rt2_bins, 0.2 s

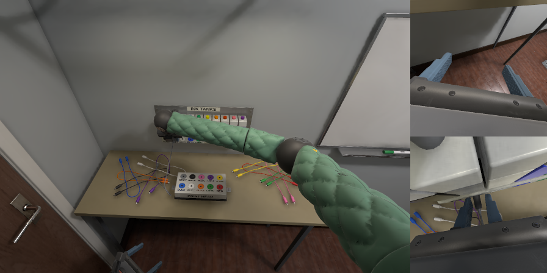R 880 196 1021, 47 -2 -88, -3 -100 0, 26. L 415 239 812, 71 -49 -50, -57 -82 0, 100. Base. Camera 144 8 1673, 76 3 -65, 4 -100 0

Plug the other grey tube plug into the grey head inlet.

0 122 129 134 128 128 128 196 128 128 128 128 128 128 24 128 128 128
